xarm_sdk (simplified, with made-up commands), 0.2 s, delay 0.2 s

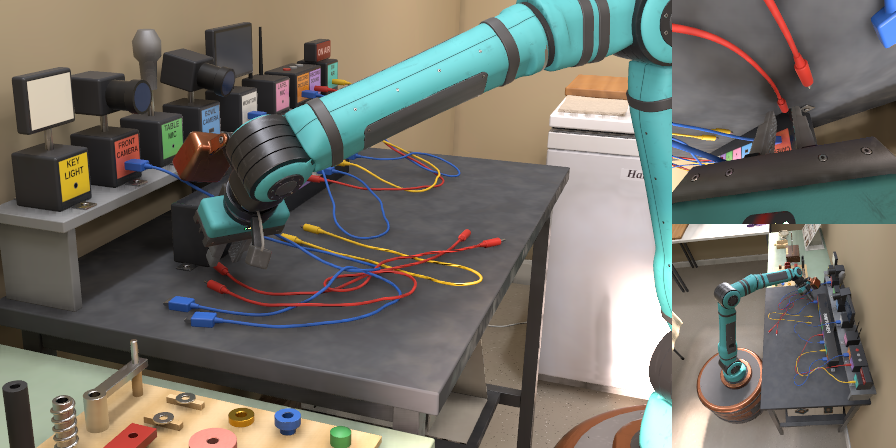R 733 353 32, 50 -42 -76, 64 77 0, 23. Camera 211 1380 463, 31 -89 -32, -94 -33 1
arm.set_servo_cartesian([732.7, 353.2, 32.0, 180.0, 40.6, 140.2])
arm.set_gripper_position(176)

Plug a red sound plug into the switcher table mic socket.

arm.set_servo_cartesian([739.5, 347.9, 17.0, 180.0, 40.1, 140.1])
